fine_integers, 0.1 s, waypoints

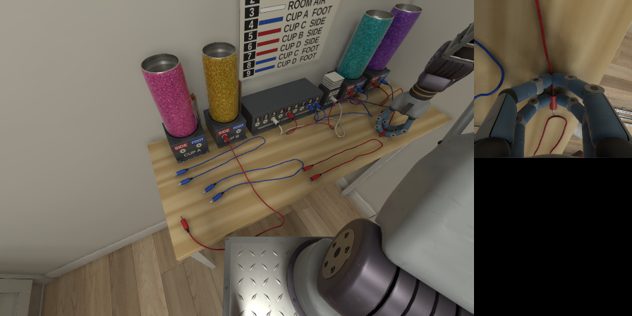R 773 -367 12, 0 -1 -100, -74 -67 1, 0, tips 18 -7 143, 18 4 142, -18 11 144, -18 -11 144. Base. Head 0 55. Camera 303 190 493, 58 0 -82, 0 -100 0
77323,-36660,1247,28624,-12773,45,0,1797,-698,14299,1842,437,14248,-1842,1096,14439,-1842,-1104,14424,0,0,0,4,9568

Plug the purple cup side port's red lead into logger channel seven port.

77487,-35984,3151,28707,-12732,53,0,1801,495,13686,1842,-1381,13206,-1842,-1467,13163,-1842,1441,13151,12,5,8,4,9460
